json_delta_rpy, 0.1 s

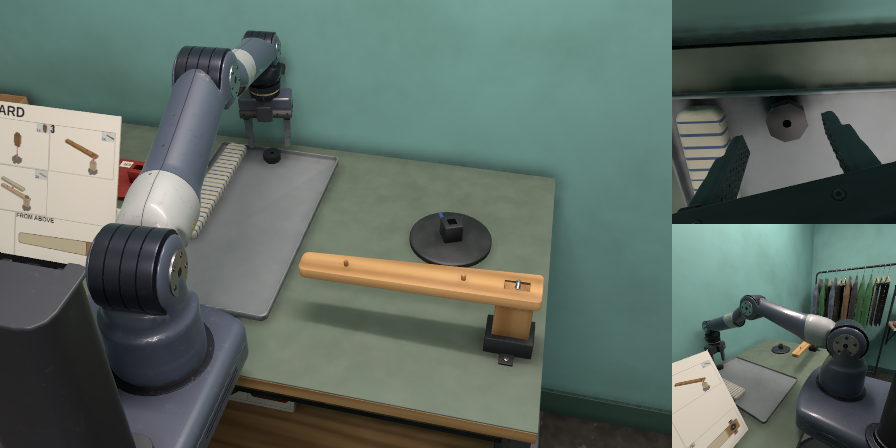R 732 55 55, 0 0 -100, 24 -97 0, 68. Base. Camera -606 -467 1008, 74 21 -64, 25 -97 -2

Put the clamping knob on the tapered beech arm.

{"arm": {"position": {"x": -0.2, "y": -0.9, "z": -8.3}}}
